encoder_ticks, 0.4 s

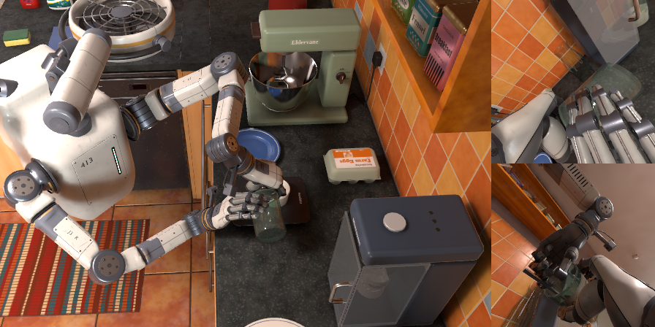R joints 57 -3 -91 78 -79 -71 123, 496 196 150, 88 47 5, 0 -11 99, 66, tips 17 6 124, 21 88 125, 4 88 125, -13 88 122, -28 83 109. L joints 129 47 -118 110 77 -93 95, 466 244 127, -4 9 -100, -75 -66 -3, 0, tips 18 -36 106, 19 -56 108, 5 -35 98, -10 -35 92, -21 -40 52. Torso joints 532. Camera 921 -368 1112, -44 50 -75, 75 66 1
2691,2013,1008,2933,1154,1236,3446,66,17,6,124,21,88,125,4,88,125,-13,88,122,-28,83,109,3512,2583,707,3294,2919,989,3131,0,18,-36,106,19,-56,108,5,-35,98,-10,-35,92,-21,-40,52,532

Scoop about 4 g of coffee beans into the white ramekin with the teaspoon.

2692,2013,1009,2934,1153,1236,3445,52,17,39,119,21,70,124,4,79,124,-12,84,122,-28,83,109,3534,2614,692,3349,2887,1017,3206,0,18,-42,103,20,-51,106,5,-36,99,-10,-35,92,-21,-40,53,532
